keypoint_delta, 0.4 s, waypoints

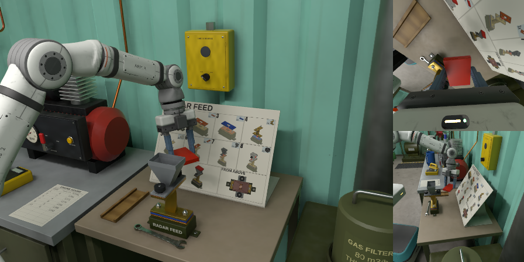R -66 434 906, 12 97 -20, 88 -1 48, 57. Camera 612, -2 38 93, 100 5 0

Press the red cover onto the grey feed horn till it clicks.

R482415449532501500493501516
